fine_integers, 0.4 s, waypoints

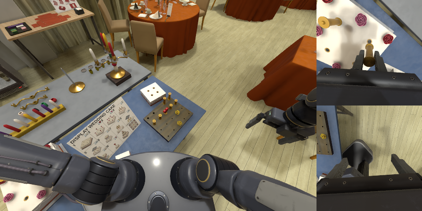R 198 -436 381, 0 0 -100, -57 -82 0, 110. L 176 694 178, 0 0 -100, 97 -23 0, 24. Base. Head -1 56. Camera 42 -1 829, 56 -2 -83, -3 -100 0
19786,-43588,38142,29969,-9390,11,11000,17606,69415,17824,-24677,-19437,21,2449,0,0,0,-261,9766

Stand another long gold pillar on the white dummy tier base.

19786,-43601,38140,29978,-9393,6,11000,17629,69361,14448,-24682,-19438,28,1968,-8,-10,-2,-260,9766
